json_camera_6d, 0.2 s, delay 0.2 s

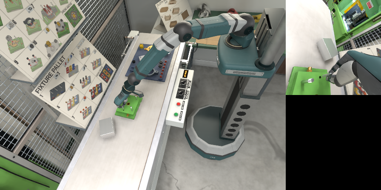R -134 69 1210, 0 45 90, -83 50 -25, 0, tips 16 37 124, 17 55 125, 7 45 63. Base. Camera 1077, -12 -60 -79
{"arm": {"position": [-0.134, 0.069, 1.210], "rotation": [0.554, 0.746, -0.370, -0.832, 0.496, -0.247], "gripper": 0.000, "thumb": [0.016, 0.037, 0.124], "index": [0.017, 0.055, 0.125], "middle": [0.007, 0.045, 0.063]}, "base": [0.000, 0.000, 0.000]}

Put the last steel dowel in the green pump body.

{"arm": {"position": [-0.135, 0.075, 1.220], "rotation": [0.554, 0.746, -0.370, -0.832, 0.496, -0.247], "gripper": 0.000, "thumb": [0.016, 0.043, 0.122], "index": [0.017, 0.048, 0.122], "middle": [0.007, 0.045, 0.063]}, "base": [0.000, 0.000, 0.000]}
